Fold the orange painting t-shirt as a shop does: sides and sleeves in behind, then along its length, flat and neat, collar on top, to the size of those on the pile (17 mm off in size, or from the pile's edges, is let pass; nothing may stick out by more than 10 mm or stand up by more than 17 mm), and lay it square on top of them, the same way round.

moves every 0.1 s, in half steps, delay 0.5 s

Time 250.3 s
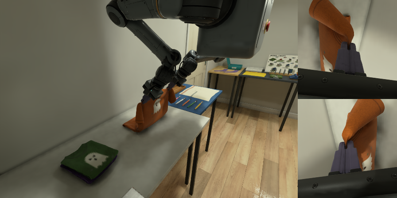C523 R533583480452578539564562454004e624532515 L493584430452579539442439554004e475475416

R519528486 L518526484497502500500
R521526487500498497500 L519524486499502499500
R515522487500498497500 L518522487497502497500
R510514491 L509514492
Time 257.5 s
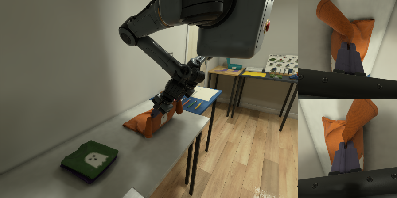C523 R546600469459584535571554454004e609527520 L505600419458584534441446560004e484494422

R525520480494500487500 L527522479485498489500e493506493
R524520482494502484500 L525520480485498489500
R524520479495502486500 L525518480488500489500
R521516481496500490500 L519516483491500492500e486520481
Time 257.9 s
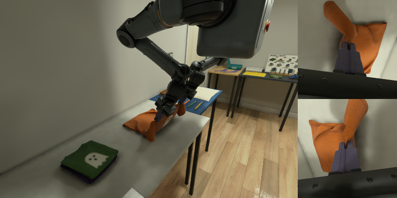C523 R551604465469590532575543450004e625537511 L510604415463589525437456564004e482496420

R515512490496500490500 L515514487492500494500e484526476
R515512490495502491500 L513512488492498494500e487522477
R512508489 L509506492e491512487
hold
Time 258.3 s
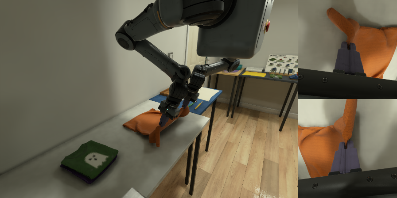C523 R557609460480594527579532448004e638545497 L516609411469594515434468567004e480499418

hold
hold
hold
hold
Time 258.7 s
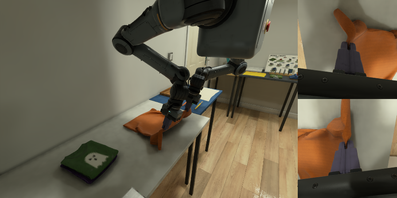C523 R561612457486596524581525446004e644549487 L520611407474596509432475569004e477503414

hold
R501500501
hold
hold
